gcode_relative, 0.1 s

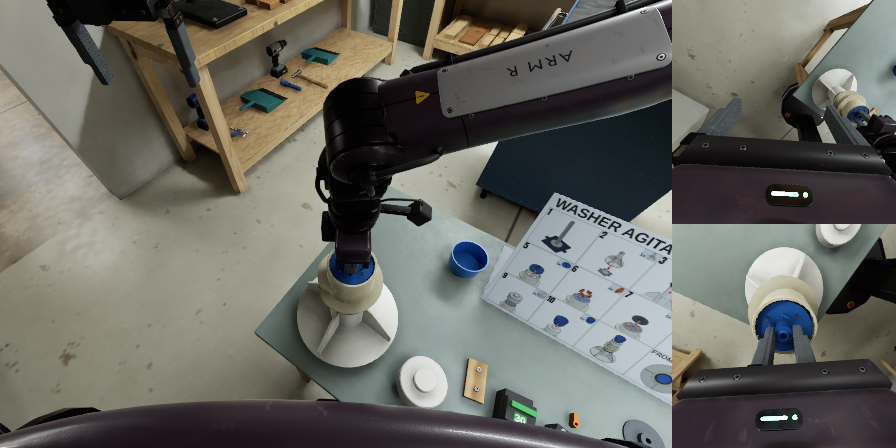R 387 -8 1001, 0 -1 -100, -100 -1 0, 23. L 522 278 1243, 0 0 -100, 0 -100 0, 110. Base. Camera 129 5 1465, 58 3 -81, 5 -100 0

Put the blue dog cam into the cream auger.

T1 G91 G1 X0.0 Y-0.3 Z-0.5 A0.1 B0.1 C0.0 S41.9
